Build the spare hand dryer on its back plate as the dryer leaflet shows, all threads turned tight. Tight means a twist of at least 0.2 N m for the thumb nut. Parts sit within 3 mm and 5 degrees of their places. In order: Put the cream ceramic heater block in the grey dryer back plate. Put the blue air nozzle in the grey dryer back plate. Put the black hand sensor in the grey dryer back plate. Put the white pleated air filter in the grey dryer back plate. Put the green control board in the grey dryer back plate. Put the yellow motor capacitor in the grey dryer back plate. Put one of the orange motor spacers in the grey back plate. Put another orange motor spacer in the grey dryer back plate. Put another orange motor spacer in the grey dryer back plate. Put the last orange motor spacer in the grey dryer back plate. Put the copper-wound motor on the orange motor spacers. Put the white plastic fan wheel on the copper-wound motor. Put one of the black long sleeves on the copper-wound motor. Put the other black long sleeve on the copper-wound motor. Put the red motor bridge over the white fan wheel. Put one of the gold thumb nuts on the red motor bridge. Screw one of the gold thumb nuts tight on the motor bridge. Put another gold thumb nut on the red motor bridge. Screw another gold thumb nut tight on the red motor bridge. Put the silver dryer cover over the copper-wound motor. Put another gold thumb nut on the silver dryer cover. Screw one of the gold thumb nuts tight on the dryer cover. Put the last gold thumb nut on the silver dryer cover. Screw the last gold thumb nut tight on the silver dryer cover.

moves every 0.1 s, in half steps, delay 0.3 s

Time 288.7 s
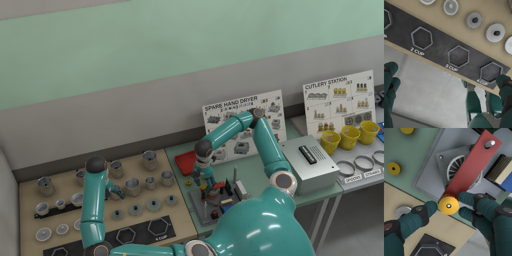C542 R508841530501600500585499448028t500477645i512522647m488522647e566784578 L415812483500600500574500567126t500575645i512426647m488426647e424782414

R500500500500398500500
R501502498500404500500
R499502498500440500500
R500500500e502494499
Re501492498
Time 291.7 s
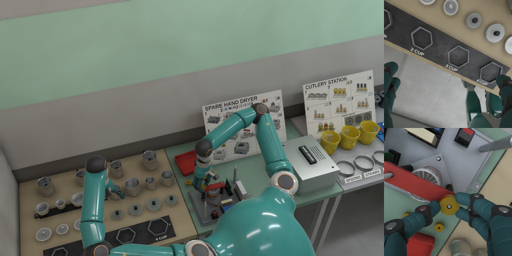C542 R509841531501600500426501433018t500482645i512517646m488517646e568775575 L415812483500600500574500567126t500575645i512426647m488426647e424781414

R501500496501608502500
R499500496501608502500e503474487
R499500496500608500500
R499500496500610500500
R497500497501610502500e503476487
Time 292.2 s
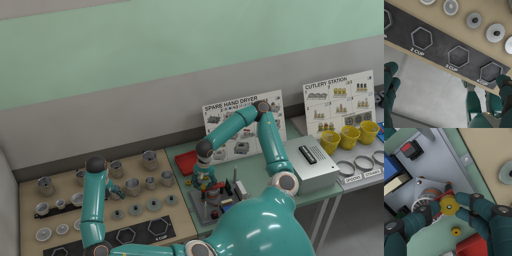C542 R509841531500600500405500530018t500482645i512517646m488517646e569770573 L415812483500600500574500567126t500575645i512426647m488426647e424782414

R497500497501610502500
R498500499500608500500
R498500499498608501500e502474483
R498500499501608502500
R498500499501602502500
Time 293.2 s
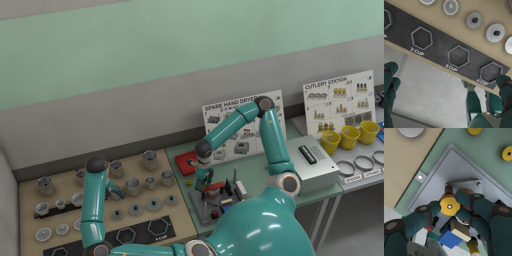C542 R509841530500600500554500584017t500483645i512517646m488517646e570758565 L415812483500600500574500567126t500575645i512426647m488426647e424781414

R498500499500484500500t500503499i500498499m500498499
R500500500500450500500t500499500i500501500m500501500e499508504
R500500500500414500500t500497500i500502500m500502500
R500500500499398498500t500496500i500503500m500503500
R502500499499394498500e498522515
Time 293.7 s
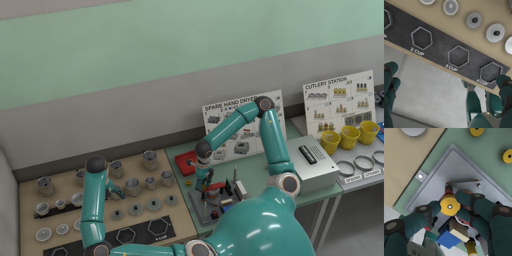C542 R509841530500600500545500589019t500482645i512519647m488518647e570758565 L415812483500600500574500567126t500575645i512426647m488426647e424781414

R502500501500394500500
R502500501500394500500
R502500501500394500500t500499500e499522513
R501500502499394498500
R501500502499394498500
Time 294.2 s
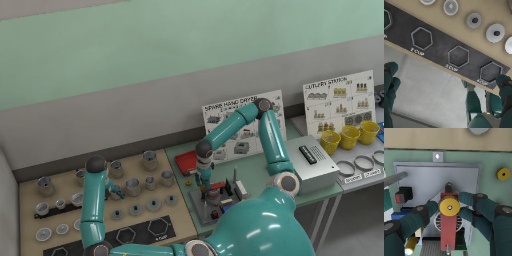C542 R509841530500600500452500588026t500478645i512522647m488521647e570764569 L415812483500600500574500567126t500575645i512426647m488426647e424781414

R501502502500394500500e498520509
R501500502500394500500
R500498500502396499500
R498500501500396500500e496516507
R499502502499394498500
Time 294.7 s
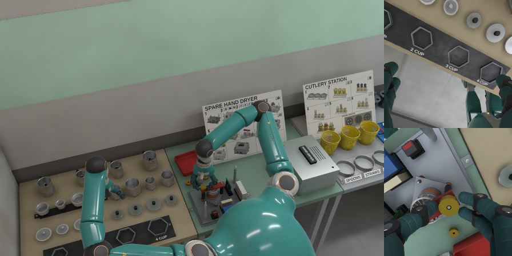C542 R509841531500600500400500507027t500477645i512522647m488521647e569770573 L415812483500600500574500567126t500575645i512426647m488426647e424782414

R499500502500394500500
R500500500500394500500e496520507
R498500501502396499500
R498500501502396499500
R498500501499394498500e496520507
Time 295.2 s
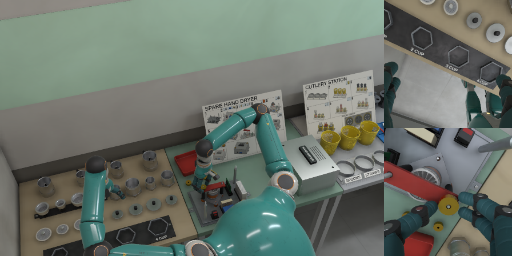C542 R509841531500600500441500419027t500477645i512522647m488521647e569776575 L415812483500600500574500567126t500575645i512426647m488426647e424781414

R498500501499394498500
R499500498500396500500e497514505
R499500498500394500500
R498500501500394500500
R498502501502396499500e495514503
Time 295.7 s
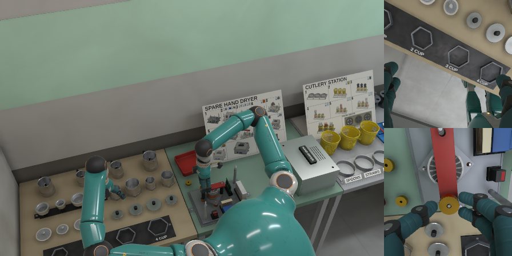C542 R509841531500600500536500407027t500477645i512522647m488521647e567781577 L415812483500600500574500567126t500575645i512426647m488426647e424781414

R499500498502396499500
R499498496500394500500
R499500498500394500500
R500500500500402500500e495514503
R502500499499440498500
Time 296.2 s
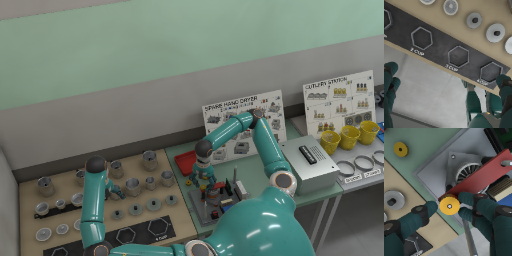C542 R508841530500600500598500481027t500477645i512522647m488521647e565786578 L415812483500600500574500567126t500575645i512426647m488426647e424782414

R500500500500478500500
hold
R500500500
R500500500500502500500t500504500i500495500m500496500
R500500500500506500500m500495500
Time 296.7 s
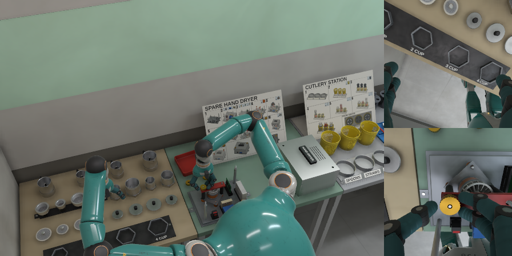C542 R508841530500600500593500537027t500477645i512522647m488521647e564789579 L415812483500600500574500567126t500575645i512426647m488426647e424782414

R500500500500510500500t500504500i500495500m500495500
R500500500500510500500t500504500i500499500m500499500
R499500498500516500500t500501500i500498499m500498499
R500500500500550500500t500512495i500489496m500489496
R500500500500586500500t500524488i500479491m500479491e505482497
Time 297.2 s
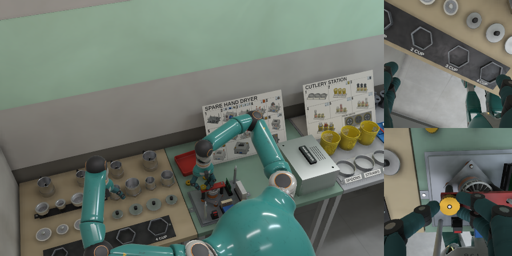C542 R508841530500600500595500533020t500481645i512519647m488518647e565789579 L415812483500600500574500567126t500575645i512426647m488426647e424782414

R501500502500602500500t500532481i500473487m500473487
R501498502498604501500t500531482i500474488m500475488
R501498502498604501500e507480494
R501498502500604500500
R502498499500604500500
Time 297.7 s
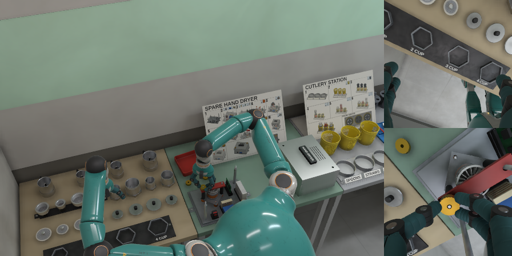C542 R508841531500600500595500468016t500483644i512516646m488516646e565786578 L415812483500600500574500567126t500575645i512426647m488426647e424782414

R502498499500604500500e507478494
R502498499500606500500
R502498499501606502500
R502498499501604502500e509478494
R501498498498604501500
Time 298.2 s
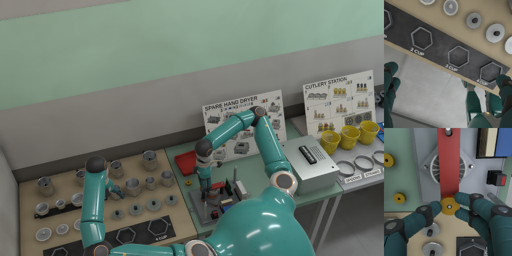C542 R509841531500600499524499403015t500484644i512516646m488516646e567781577 L415812483500600500574500567126t500575645i512426647m488426647e424782415

R501498498498604501500
R501498498500604500500e504480493
R501498498500606500500
R501500498500606500500e504478491
R501500496500604500500
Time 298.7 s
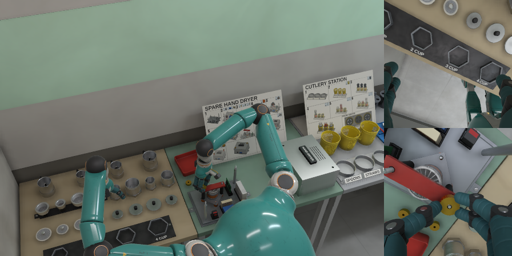C542 R509841531499600499432499426015t500484644i512516646m488516646e569776576 L415812483500600500574500567126t500575645i512426647m488426647e424782414

R499498496500606500500
R499498496498606501500e503478489
R499500496498598501500
R499498498500560500500
R499498498500522500500
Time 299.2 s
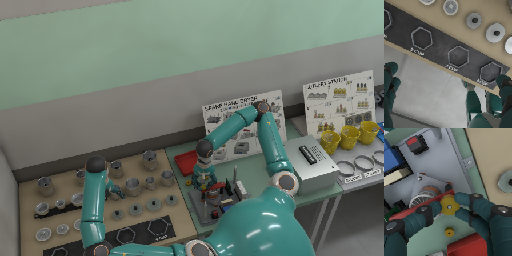C542 R509841531500600500401500517015t500483644i512516646m488516646e570771573 L415812483500600500574500567126t500575645i512426647m488426647e424782414

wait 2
Rt500524488i500481492m500481492
Rt500508497i500493498m500493498
Rt500499500i500501500m500501500
Rt500498500i500502500m500501500
Rt500497500i500503500m500502500
Rt500497500i500504500m500503500
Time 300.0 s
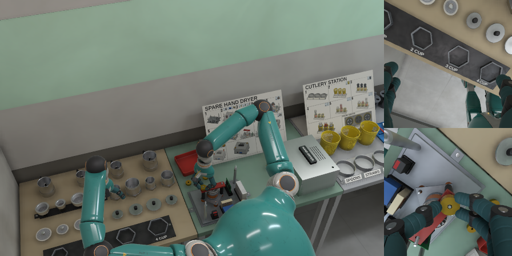C542 R509841530499600500414500551016t500483644i512516646m488517646e570768572 L415812483500600500574500567126t500575645i512426647m488426647e424782415

Rt500493500i500507500m500506499
Rm500506500
Rt500496501m500504500
hold
R498500501
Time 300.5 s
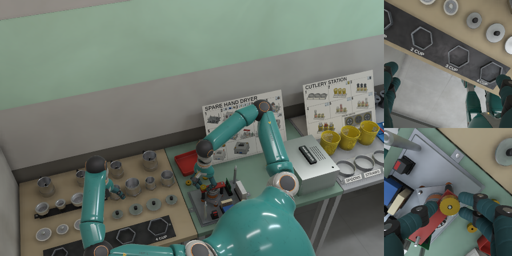C542 R509841530500600500414500551030t500476645i512523646m488523646e570768572 L415812483500600500574500567126t500575645i512426647m488426647e424782414

hold
R500496500
R501482502500490500500
R497468505500474500500
R488478516500448500500e503502503
R481498528500426500500e496518509
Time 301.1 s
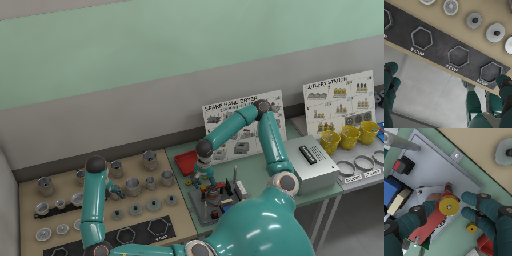C542 R509841530500600500414500551035t500474646i512526646m488526646e570768572 L415812483500600500574500567126t500575645i512426647m488426647e424782415

R480512532500416500500e493530514
R480520532500414500500e491530513
R479520530500414500500
R481522530500414500500
R481524530500414500500
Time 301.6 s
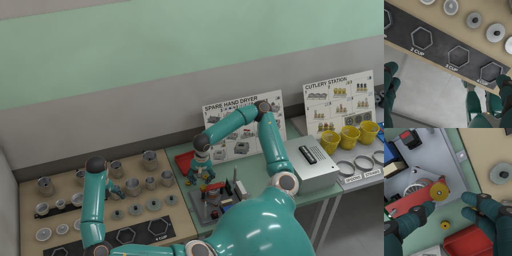C542 R506838536500600499400500500035t500474646i512526646m488526646e570771573 L415812483500600500574500567126t500575645i512426647m488426647e424782414

R481524530500414500500e489524507
R483524529500412500500
R483524527501412502500
R481524528501414502500
R481524530502414501500e489526505
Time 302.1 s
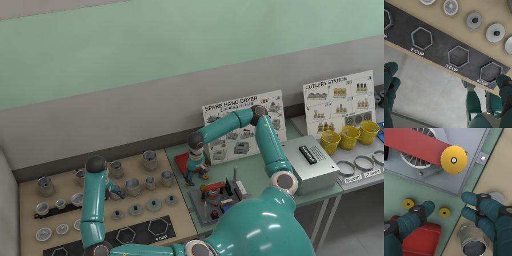C542 R501844544500600498431499428035t500474646i512526646m488526646e567780577 L415812483500600500574500567126t500575645i512426647m488426647e424781414

R483524527502414499500e491522505
R482526526500412500500e491520505
R483526527501412502500
R484528525501416502500
R488524518501428502500
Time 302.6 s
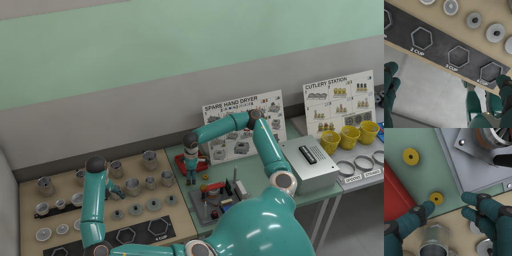C542 R496851552501600499507499400035t500474646i512526646m488526646e565787578 L415812483500600500574500567126t500575645i512426647m488426647e424781414

R493522512500444500500
R498512507502470499500
hold
R500500500501498502500
hold
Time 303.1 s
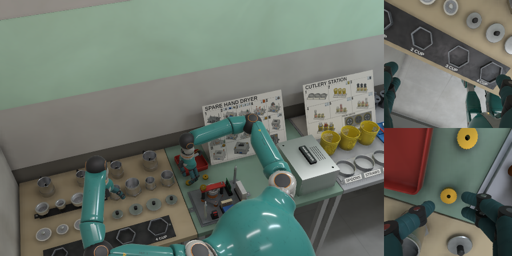C542 R492857557500600499567499426035t500474646i512526646m488526646e563794579 L415812483500600500574500567126t500575645i512426647m488426647e424782414

R500500500
R500502500t500501500
R499518498t500505499i500497500m500497500
R501534498502498499500t500501500i500498500m500498500e498506501
R501534498t500505499i500497500m500497500e498508501
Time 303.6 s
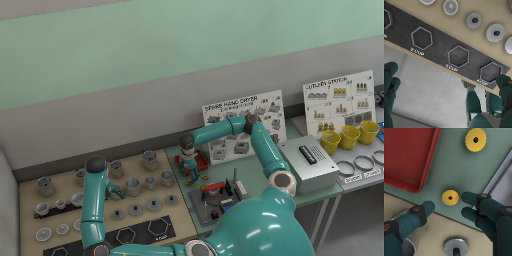C542 R492858558500600500574500432035t500474646i512526646m488526646e563795580 L415812483500600500574500567126t500575645i512426647m488426647e424782414

R500524500t500499500i500499500m500499500
R500514500i500501500
Ri500501500m500501500
hold
hold
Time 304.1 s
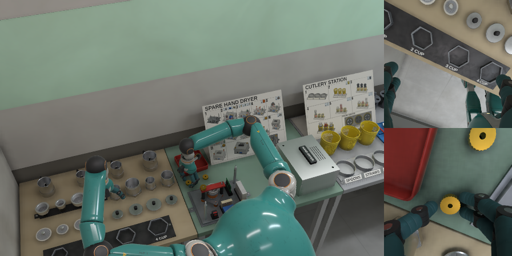C542 R492866558500600501574500433029t500477645i512523646m488523646e562797580 L415812483500600500574500567126t500575645i512426647m488426647e424781414

R500500500t500504500i500495500m500495500
Rm500495500
Rt500504500i500495500
Rt500504500i500495500m500495500
Rt500504500i500495500
Rt500499500i500499500m500495500
Rt500503499i500498499m500498499
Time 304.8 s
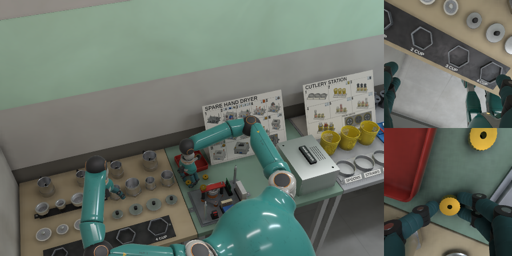C542 R492866558500600501574500433023t500479645i512520647m488520646e562797580 L415812483500600500574500567126t500575645i512426647m488426647e424781414

Rt500508497i500494498m500495498
Rt500512496i500492497m500494497
Rt500509497i500494498m500495498
Rt500509497i500493498m500494498
Rm500493498
hold
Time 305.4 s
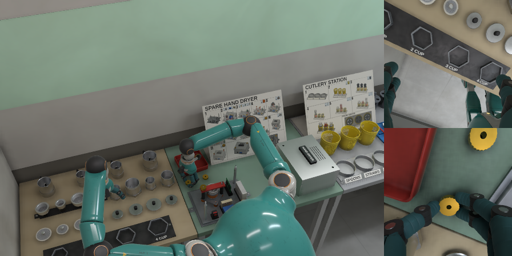C542 R492866558500600501574500433018t500482645i512517646m488517646e562797580 L415812483500600500574500567126t500575645i512426647m488426647e424781414

Rt500509497i500492498
hold
R505488497500494500500t500510496i500492497m500492497
R512466493500482500500
R527446485500468500500
R547434475500456500500i500491497
R562434467500448500500t500511496
R567438465499446498500m500491497e550464501 Le500502500
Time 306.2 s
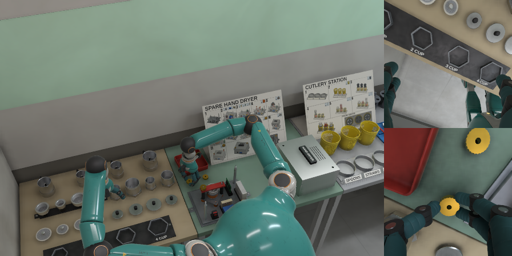C542 R494861556500600500580500440018t500482645i512517646m488517646e564796580 L415812483500600500574500567126t500575645i512426647m488426647e424781414

R569442465499448498500t500512496i500490497e551464499
R571444462499448498500
R573446462499448498500
R572448460499448498500
R565460464499452498500
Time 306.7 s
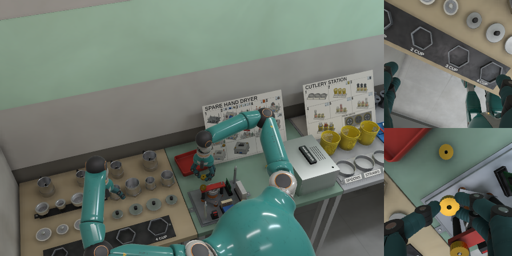C542 R511844547500600500599500485017t500482645i512517647m488517646e577787580 L415812483500600500574500567126t500575645i512426647m488426647e424782414

R552478471499460498500
R537492482499474498500e523488494
Re509492495
R501500498499498498500
R498500501
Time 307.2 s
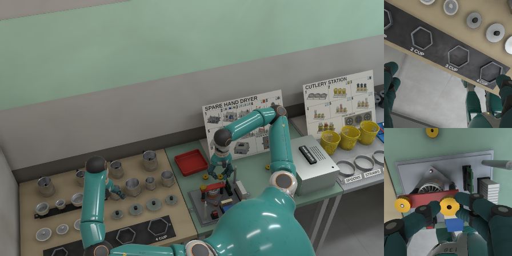C542 R528833538500600501596500528017t500482645i512517647m488517646e589782579 L415812483500600500574500567126t500575645i512426647m488426647e424781414

hold
R500502500
R500506500
R500510500
R500512500502500499500
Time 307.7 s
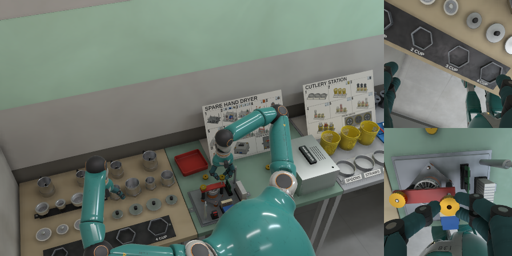C542 R529833537501600500595499530017t500482645i512517647m488517646e590781579 L415812483500600500574500567126t500575645i512426647m488426647e424781414

R500512500
R500512500
R500510500
R500510500
R499512498
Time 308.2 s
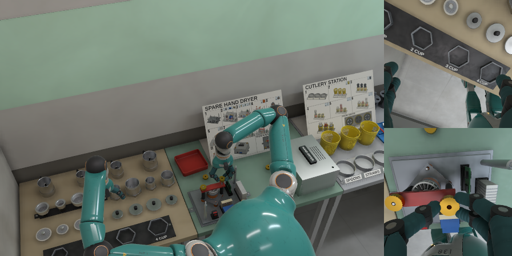C542 R529836537501600501595499530017t500482645i512517647m488517646e589782579 L415812483500600500574500567126t500575645i512426647m488426647e424781414

R499512498
R500510500502500499500
R500510500
R500510500
hold
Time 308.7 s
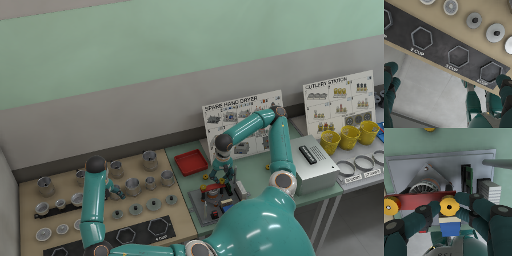C542 R529839537501600501595499530017t500482645i512517647m488517646e589783580 L415812483500600500574500567126t500575645i512426647m488426647e424781414

hold
R499502502501544502500
R499502502501590504500e507486496
R501502502501604504500
R501502502501606504500
